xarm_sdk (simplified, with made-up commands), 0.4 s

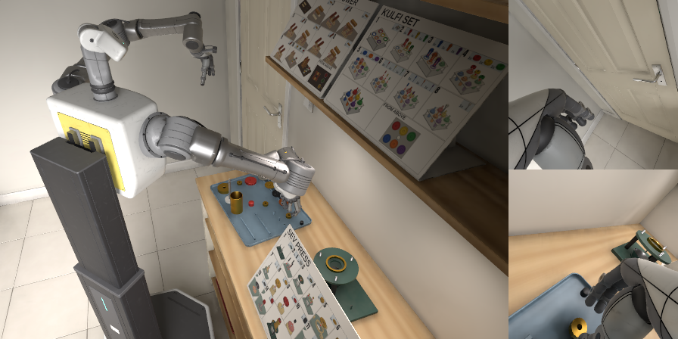R 497 -430 53, 0 0 -100, -32 -95 0, 35, tips 14 25 134, 25 77 135, 7 76 135, -11 43 72. L 661 82 489, 0 0 -100, -94 -35 0, 104, tips 9 10 133, 25 -112 135, 6 -113 135, -11 -113 131. Base. Camera -555 -843 1083, 70 39 -59, 49 -87 1
right.set_servo_cartesian([496.9, -430.2, 52.7, -179.9, 0.1, -18.8])
right.set_gripper_position(289)
right.move_thumb(14.4, 25.1, 133.9)
right.move_index(25.3, 76.8, 135.5)
right.move_middle(7.0, 76.2, 134.9)
right.move_ring(-10.6, 43.4, 71.5)
left.set_servo_cartesian([660.8, 81.5, 488.6, 180.0, 0.1, -69.8])
left.set_gripper_position(850)
left.move_thumb(8.8, 9.9, 133.1)
left.move_index(24.9, -112.5, 134.8)
left.move_middle(6.5, -112.6, 135.3)
left.move_ring(-11.4, -113.2, 131.3)
base.move(0.0, 0.0, 0.0)

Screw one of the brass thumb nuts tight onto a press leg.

right.set_servo_cartesian([497.3, -430.0, 30.6, -179.9, 0.1, -18.8])
right.set_gripper_position(292)
right.move_thumb(14.7, 24.8, 134.0)
right.move_index(25.3, 77.0, 135.5)
right.move_middle(7.0, 75.9, 134.9)
left.set_servo_cartesian([661.6, 82.2, 488.0, 179.9, 0.1, -69.8])
